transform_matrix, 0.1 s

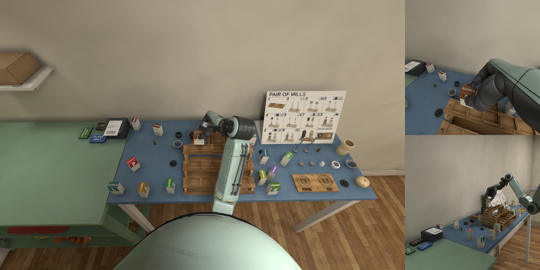R 610 53 247, 3 50 -87, 100 3 6, 13, tips 20 33 148, 21 77 150, 9 54 76, -14 52 67. Base. Head 5 50. Camera 106 7 837, 64 5 -77, 8 -100 0
matrix: -0.057 0.998 0.035 0.610 0.867 0.033 0.497 0.053 0.495 0.058 -0.867 0.247; gripper: 0.013; thumb: 0.020 0.033 0.148; index: 0.021 0.077 0.150; middle: 0.009 0.054 0.076; ring: -0.014 0.052 0.067
base: 0.000 0.000 0.000
head: 0.080 0.879

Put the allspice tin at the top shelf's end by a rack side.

matrix: -0.100 0.995 -0.002 0.598 0.859 0.087 0.504 0.074 0.502 0.049 -0.864 0.237; gripper: 0.000; thumb: 0.021 0.047 0.145; index: 0.023 0.064 0.147
